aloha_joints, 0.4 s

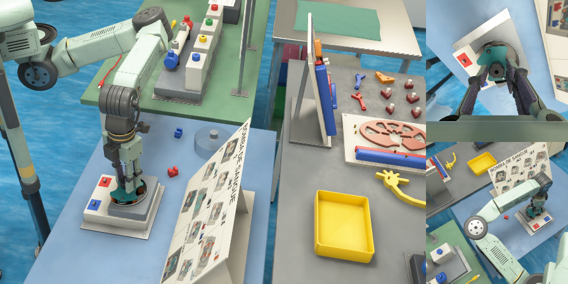R joints 22 111 83 109 68 89 -154, 308 -447 111, 0 0 -100, 38 -93 0, 37. Torso joints 616. Base. Camera 41 -1254 975, 41 63 -66, 86 -50 6
[0.378, 1.946, 1.454, 1.904, 1.183, 1.551, -2.687, 0.31, 0.616, 0.000, 0.000, 0.000]

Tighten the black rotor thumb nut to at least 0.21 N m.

[0.378, 1.946, 1.454, 1.904, 1.183, 1.551, -2.686, 0.16, 0.616, 0.000, 0.000, 0.000]
